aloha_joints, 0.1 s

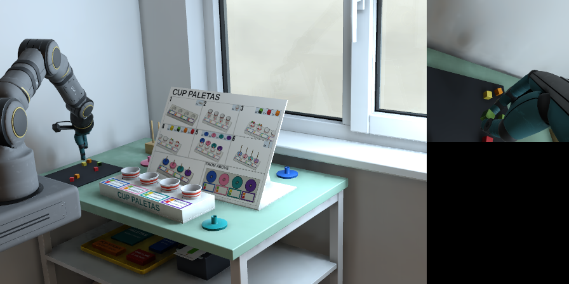R joints -30 61 4 71 34 15 -50, 536 363 61, 0 0 -100, 63 78 1, 2, tips 13 28 104, 13 50 106, 5 37 58. Torso joints 569. Base. Camera -589 -1165 640, 72 63 -29, 64 -76 -6
[-0.530, 1.057, 0.070, 1.242, 0.588, 0.265, -0.869, 0.03, 0.013, 0.028, 0.104, 0.013, 0.050, 0.106, 0.005, 0.037, 0.058, 0.569, 0.000, 0.000, 0.000]

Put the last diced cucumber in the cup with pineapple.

[-0.407, 0.905, 0.102, 1.487, 0.620, 0.165, -0.874, 0.00, 0.013, 0.031, 0.104, 0.013, 0.046, 0.105, 0.005, 0.037, 0.058, 0.569, 0.000, 0.000, 0.000]
